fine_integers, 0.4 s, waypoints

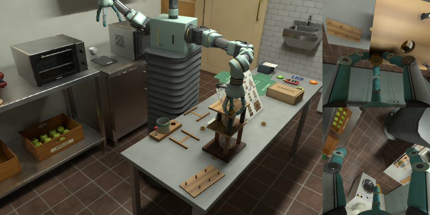R 364 -266 607, 0 0 -100, 0 100 0, 142, tips 0 -82 147, 71 41 147, -71 41 147. L 478 610 303, 0 0 -100, -87 -50 0, 35, tips 0 25 146, 23 -13 146, -22 -13 147. Base. Camera 1632 941 1001, -72 -47 -51, -54 84 -1
36388,-26642,60705,8,-31410,-18,14210,0,-8183,14668,7072,4081,14673,-7070,4080,14674,47773,61037,30276,27176,-15709,11,3537,0,2533,14637,2266,-1327,14630,-2209,-1269,14654,0,0,0

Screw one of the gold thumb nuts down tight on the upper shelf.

36433,-26667,60688,12,-31423,-32,14210,0,-8180,14669,7068,4079,14675,-7068,4079,14675,47746,60983,30294,26728,-16498,-14,2472,0,2168,14646,1714,-1048,14634,-1653,-936,14661,-3,-4,0
